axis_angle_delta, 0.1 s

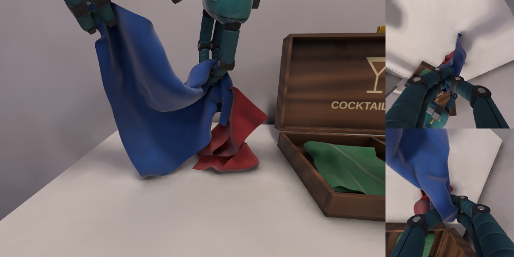R 533 8 180, 36 13 -93, 86 34 38, 0, tips 0 -2 145, 12 4 148, -12 2 146. L 431 147 255, 23 -43 -87, 81 58 -7, 0, tips 0 -1 144, 12 -1 145, -12 -5 148. Base. Head 6 22. Camera 201 9 214, 92 9 -37, 10 -99 0

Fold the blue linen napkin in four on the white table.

right position: -0.6 0.0 -2.0; rotation: 0.49 0.15 -0.86 0.1; thumb: 0.0 2.3 -1.4; index: 0.0 -2.2 -1.2; middle: 0.0 -1.8 -1.0
left position: 0.5 -0.2 0.8; rotation: 0.91 0.41 -0.04 4.9; thumb: 0.0 -2.0 -1.3; index: 0.0 1.5 -0.8; middle: 0.0 2.3 -1.2
base: 0.0 0.0 0.0
